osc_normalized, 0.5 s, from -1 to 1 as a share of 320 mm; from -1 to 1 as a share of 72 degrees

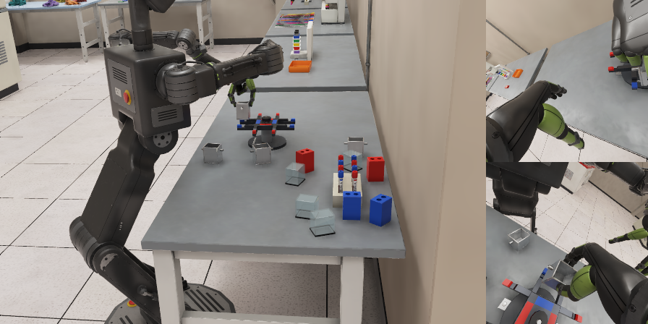R 424 73 1014, -10 -11 -99, -77 64 1, 40, tips 15 18 124, 23 74 125, 6 74 125, -10 43 56, -22 42 51. L 422 276 1048, 0 0 -100, -100 0 0, 96, tips 15 12 123, 21 -106 124, 4 -106 125, -13 -107 122, -28 -104 102. Base. Camera -639 -1641 1606, 48 79 -38, 84 -54 -5

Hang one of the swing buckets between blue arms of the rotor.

[0.010, 0.014, -0.004, 0.001, 0.000, -0.003, 0.46, 0.000, 0.000, 0.000, 0.000, 0.000, 0.000, 0.000, 0.000, 0.000, 0.000, 0.000, 0.000, 0.000, 0.000, 0.000, 0.000, -0.001, 0.001, 0.000, 0.000, 0.000, -1.00, 0.000, 0.000, 0.000, 0.000, 0.000, 0.000, 0.000, 0.000, 0.000, 0.000, 0.000, 0.000, 0.000, 0.000, 0.000, 0.000, 0.000, 0.000]
